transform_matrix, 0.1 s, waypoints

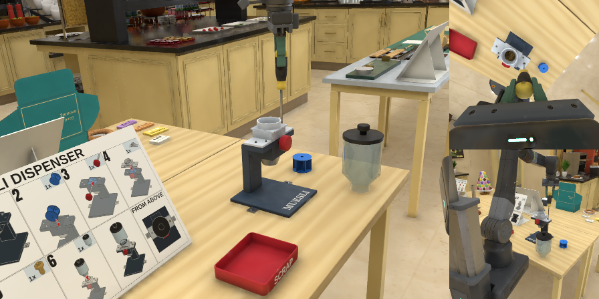R 569 -102 1119, 0 0 -100, 38 -93 0, 31. Base. Camera 281 1008 1325, 35 -86 -36, -93 -36 -6
matrix: 0.927 0.375 -0.001 0.569 0.375 -0.927 0.004 -0.102 0.001 -0.004 -1.000 1.119; gripper: 0.031
base: 0.000 0.000 0.000

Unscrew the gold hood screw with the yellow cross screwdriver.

matrix: 0.426 0.905 0.005 0.569 0.905 -0.426 -0.005 -0.103 -0.002 0.007 -1.000 1.116; gripper: 0.000
base: 0.000 0.001 0.000
